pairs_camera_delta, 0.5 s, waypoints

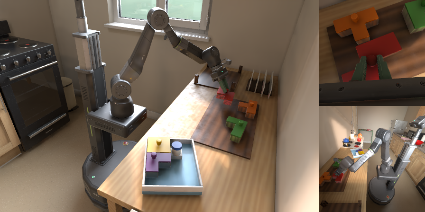R 390 -96 1265, 42 90 10, -66 38 -65, 21. Base. Camera 1487, 3 -85 -52

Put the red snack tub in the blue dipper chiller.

position x=-60 y=+20 z=-122 rotation rx=-0.1 ry=-4.2 rz=-2.7 grip=-21 | base forward=+0 left=+0 turn_left=+0.0
